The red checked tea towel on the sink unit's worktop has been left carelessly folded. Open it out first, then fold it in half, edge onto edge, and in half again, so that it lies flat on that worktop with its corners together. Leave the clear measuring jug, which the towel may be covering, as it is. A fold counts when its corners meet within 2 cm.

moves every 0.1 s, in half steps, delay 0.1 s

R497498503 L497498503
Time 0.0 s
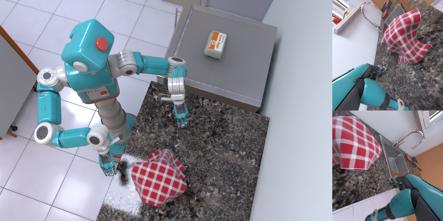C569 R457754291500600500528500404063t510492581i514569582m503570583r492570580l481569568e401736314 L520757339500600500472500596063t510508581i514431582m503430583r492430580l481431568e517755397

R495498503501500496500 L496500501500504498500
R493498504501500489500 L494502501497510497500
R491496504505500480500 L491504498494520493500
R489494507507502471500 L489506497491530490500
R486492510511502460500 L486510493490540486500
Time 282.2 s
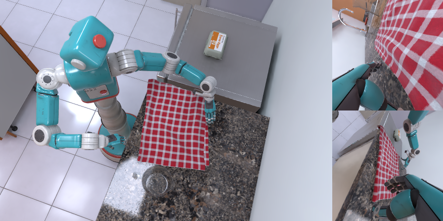C569 R457774314516596476578502562038t510507582i514555583m503555583r492555580l482556572e390755320 L560797360525597499507500600063t510524570i514413570m503412571r492412569l480419556e511760407

L496500501499500498500t500495505i500511508m500512508r500512509l501510509
L495506495t500489508m500512509
L493508496i500511508m500512508r500512508l501507506
Lt500492505m500505503l501502502
L496500501i500504502m500504502r500504502
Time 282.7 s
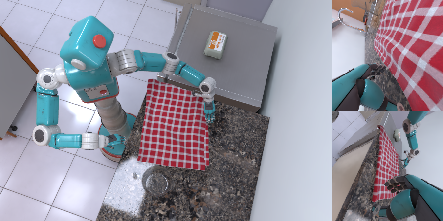C569 R457774314516596476578502562038t510507582i514555583m503555583r492555580l482556572e390755320 L560799359526597499507500600063t510514578i513425579m503425580r492425578l482429566e510761406

Li500503502r500502501
Lt500498500i500506502m500504501
Lt500506497i500501501m500501501
Lt500499500i500501500
Lt500484504i500508502m500504501
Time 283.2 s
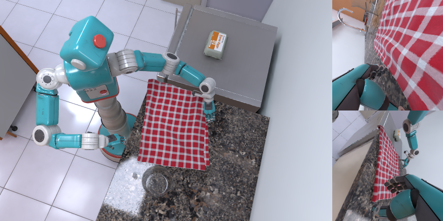C569 R457774314516596476578502562038t510507582i514555583m503555583r492555580l482556572e390755320 L560799359526597498507500600063t510515578i513428581m503427581r492427579l482428566e510761406

L496502501t500494502i500502500m500501500
L496506499t501484503i500508502m500505500
L496510499t500507498i501494498m500497499
L496510499
L496504499t500509498
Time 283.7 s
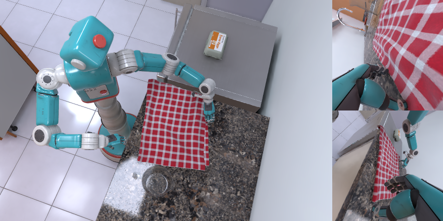C569 R457774314516596476578502562038t510507582i514555583m503555583r492555580l482556572e390755320 L560801359526597498507500600063t510507581i514431581m503429581r492427579l482428566e510762405

L496500501498500501500i500496499
Lt500496501i500499500m500501500r500505502l500504503
Lt500486503i500505502m500504501
Lt501479503i500510503m500506502
Lt501484502i500508502m500505501r500502500
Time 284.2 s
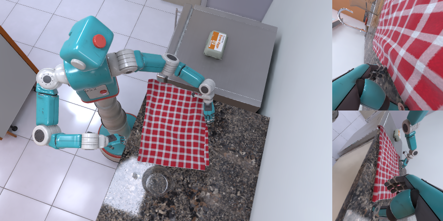C569 R457774314516596476578502562038t510507582i514555583m503555583r492555580l482556572e390755320 L560801359526597498507501600061t508502582i514431581m503430582r492431580l482432568e510762405

Lt502494501i500503501m500502501r500502500l500501501
L496504501t502495500i500507501m500507500r500510500l500508504
L496506501t502498500i500506501r500510500
Lt502500500i500504501
L499506502i501504500m500503500r500504500l500504501
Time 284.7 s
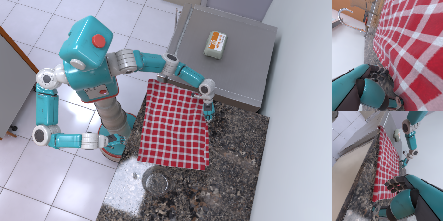C569 R457774314516596476578502562038t510507582i514555583m503555583r492555580l482556572e390755320 L560801358526597497507501600049t508496582i513435582m503438582r492441580l482439571e510762405

Lr500503500l500503500
Lt502500500
Li501504501m500501500r500502500l500501500
Ll500501500
Lt502504500i501500500m500496499r500496500l499496499
Lt501517497i501488496m500485496r500483497l499487495
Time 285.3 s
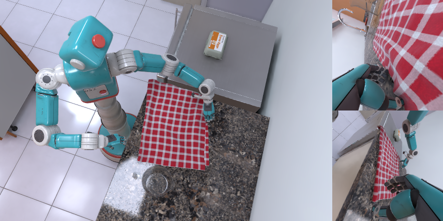C569 R457774314516596476578502562038t510507582i514555583m503555583r492555580l482556572e390755320 L560801358526597497507501600049t508497582i513436582m503440582r492444580l482443572e510762405

Lt502526490i501479490m500477492r500473492l498478487
Lt502525488i501478488m500477490r500474489l499479485
Lt503517486i500484488r500483491
Lt501508492i500494495m500492495r500491494
Lt501502497i500499499l499497496
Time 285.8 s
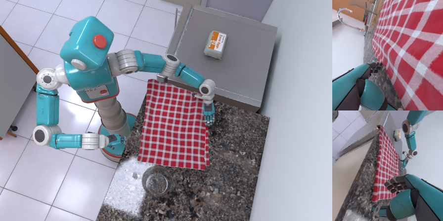C569 R457774314516596476578502562038t510507582i514555583m503555583r492555580l482556572e390755320 L560802359526597498507501600063t510525569i514411569m503413572r492414570l480419556e510762405

hold
L496500501t499500500
L496502501t499500500
L497504503
L497506503
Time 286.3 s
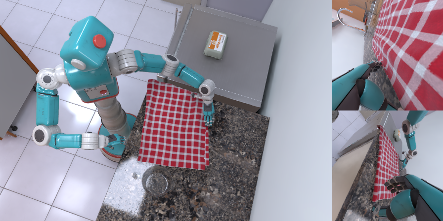C569 R457774314516596476578502562038t510507582i514555583m503555583r492555580l482556572e390755320 L560803359526597498507501600063t510525570i514412570m503412571r492412569l480418556e510762405

L496506501
L496506501t501500500
L497506503
L497506503t501500500
hold
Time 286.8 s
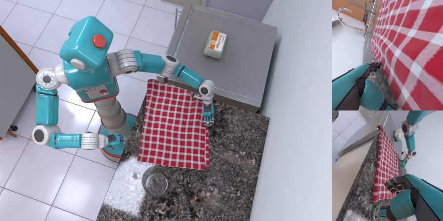C569 R457774314516596476578502562038t510507582i514555583m503555583r492555580l482556572e390755320 L560804359526597498507501600063t509525570i513411569m503412571r492412569l480418555e510763404

Li501502502
Lt502500500
hold
Ll500499499
Lt503500500i502503502
Li502503503
Li502504503
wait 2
Lt503500501
R501500502t500491500i500508500m500508500r500508500l500507498 L497500503t502499502i501503503m500501501r500505504l501503504
R511504503502502499500t500485499i500514499m500515500r500515500l500512496 L497488503500502500500t501492506i500506504m500503501r500506505l501504505
R526510505506506500500 L497474503500500500500t501485509i500509506m500506502
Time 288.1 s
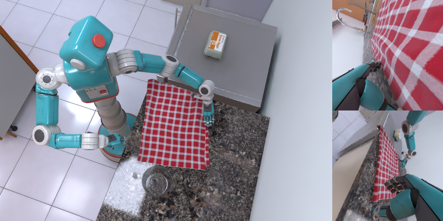C569 R458774314516596476578502562045t509504582i514559583m503558583r492559581l482560571e391755320 L560804359526597498507500600063t510525570i514412570m503412571r492414570l480418556e510762404

R544520508511510501500i500508499l500507497 L493454506499494502500t500480510i500511506m500507503r500503502
R553526510513514502500 L486448510495484505500t500505497i500497499m500499500r500500499
R555528509511520503500 L478464519495468510500r500496496l499497496
R546526508509520504500 L474482524495458512500i500493496
R526514505505512503500 L482494516498470507500
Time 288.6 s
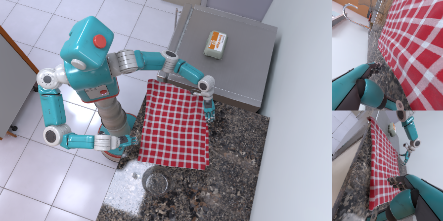C569 R470780316512598484586498552063t509492581i514570582m503569583r492570581l482569567e403758321 L557795361521598499491503600063t510520574i514415573m503415573r492416571l480420558e507762412

hold
L496498501
hold
hold
R497502503 L497500503
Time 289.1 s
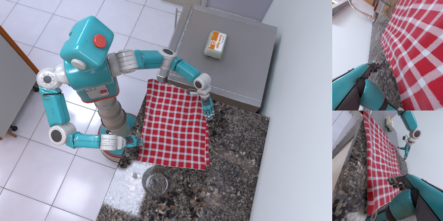C569 R473782316510598485587499549063t509492581i514570582m503570583r492570581l482569567e404758322 L556794362519598500482503598063t510524571i514414571m503414572r492414569l480419556e506762413

R497504503 L497504503l500499499
hold
hold
hold
R496502501 L496500501
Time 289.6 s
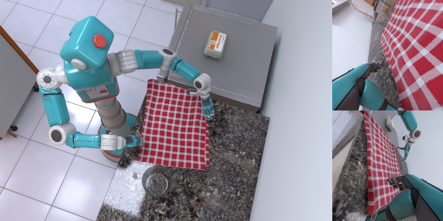C569 R473782316510598485587499549063t509492581i514570582m503570583r492570581l482569567e404758322 L556795363519598500482503598063t510524571i514414571m503414572r492414569l480418555e506763413

R496504501 L496502501
R499504502 L498502501
hold
hold
R496498501
hold
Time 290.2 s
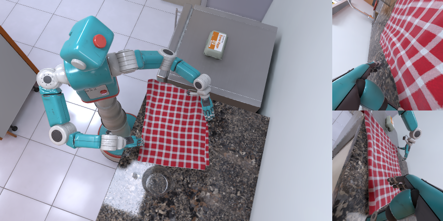C569 R473783316510598485587499549063t509492581i514570582m503570583r492570581l482569567e404758322 L556796362519598500482503598063t510524571i514414571m503414572r492414569l480418555e506763412

hold
R497502503 L496502501
R497504503 L496504501
L497502503
hold
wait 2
